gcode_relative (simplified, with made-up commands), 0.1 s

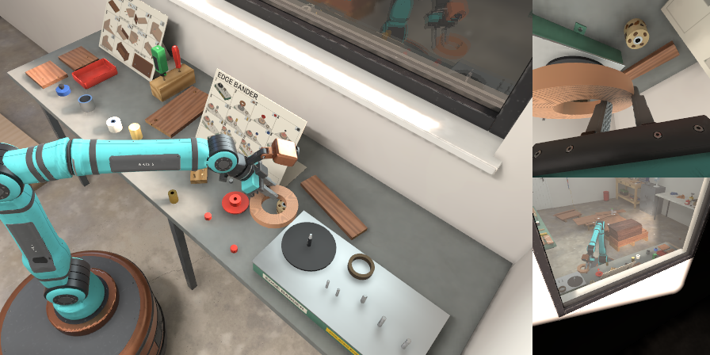R 599 -495 190, 43 -49 -76, 75 66 0, 28. Base. Camera -23 -933 1175, 51 38 -77, 62 -79 2

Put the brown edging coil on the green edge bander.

G91 G1 X3.0 Y-21.3 Z-4.8 A0.0 B0.0 C0.0 S18.8
